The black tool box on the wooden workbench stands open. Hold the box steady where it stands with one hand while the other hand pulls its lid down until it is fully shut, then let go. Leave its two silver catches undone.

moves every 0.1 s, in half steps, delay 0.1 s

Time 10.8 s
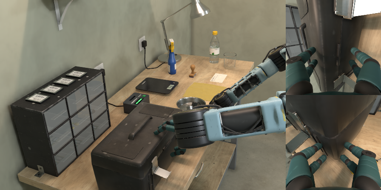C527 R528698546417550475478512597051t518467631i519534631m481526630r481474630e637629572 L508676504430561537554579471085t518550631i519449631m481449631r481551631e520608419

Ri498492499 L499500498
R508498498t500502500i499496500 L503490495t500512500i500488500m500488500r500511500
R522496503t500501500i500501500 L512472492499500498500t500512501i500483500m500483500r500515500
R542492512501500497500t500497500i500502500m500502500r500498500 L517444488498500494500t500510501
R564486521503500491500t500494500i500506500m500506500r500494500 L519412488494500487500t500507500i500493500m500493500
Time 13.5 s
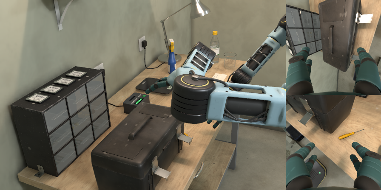C527 R556688558432571480481510598090t518447631i519553631m481553631r481447631e648596581 L508634504449582527572558461112t518566631i519434631m481434631r481566631e518585414

hold
hold
hold
hold
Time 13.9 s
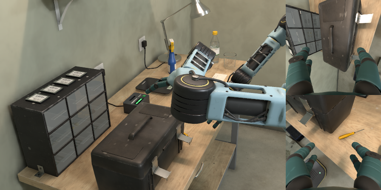C527 R556688558432571480481510598090t518447631i519553631m481553631r481447631e648596581 L508634504449582527572558461112t518566631i519434631m481434631r481566631e518585414

hold
hold
hold
hold
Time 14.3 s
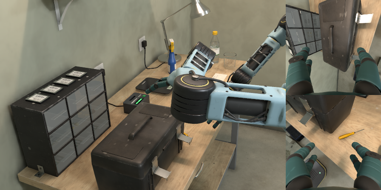C527 R556688558432571480481510598090t518447631i519553631m481553631r481447631e648596581 L508634504449582527572558461112t518566631i519434631m481434631r481566631e518585414

done
